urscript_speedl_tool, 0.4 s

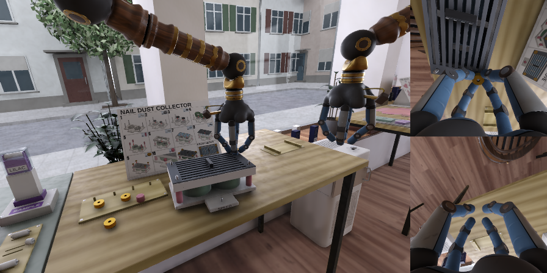R 445 231 616, 0 100 0, -77 0 64, 30, tips 0 -25 178, 25 0 179, 0 25 178, -25 0 179. L 92 267 659, 0 100 0, -96 0 28, 20, tips 0 20 178, 20 -6 177, -6 -20 178, -19 5 177. Base. Camera 378, -2 31 95, 100 6 0

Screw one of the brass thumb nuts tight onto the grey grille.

speedl(in_tool([0.000, 0.000, 0.000, 0.00, 0.00, 0.00]), a=5) # right
rq_move(215) # right
set_thumb([0.000, 0.000, 0.000]) # right
set_index([0.000, 0.000, 0.000]) # right
set_middle([0.000, 0.000, 0.000]) # right
set_ring([0.000, 0.000, 0.000]) # right
speedl(in_tool([0.000, -0.002, 0.000, 0.00, 0.00, -0.05]), a=5) # left
rq_move(229) # left
set_thumb([0.000, 0.042, 0.023]) # left
set_index([0.062, -0.039, 0.040]) # left
set_middle([-0.038, -0.067, 0.042]) # left
set_ring([-0.062, 0.037, 0.039]) # left
set_base([0.000, 0.000, 0.000])
